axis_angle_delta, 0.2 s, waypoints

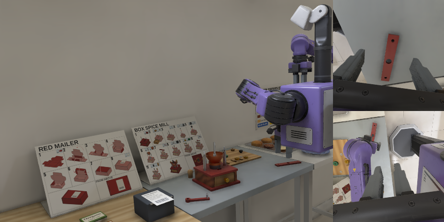R 255 -167 421, 0 0 -100, -100 -8 0, 24. L 358 -174 68, 0 1 -100, 92 -38 -1, 91. Base. Camera -627 1197 568, 83 -54 -15, -56 -83 -7

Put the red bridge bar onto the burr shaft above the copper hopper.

right position: 0.0 0.0 0.0
left position: -0.4 -3.2 -2.2; rotation: -0.63 -0.18 0.75 1.1
base: 0.0 0.0 0.0
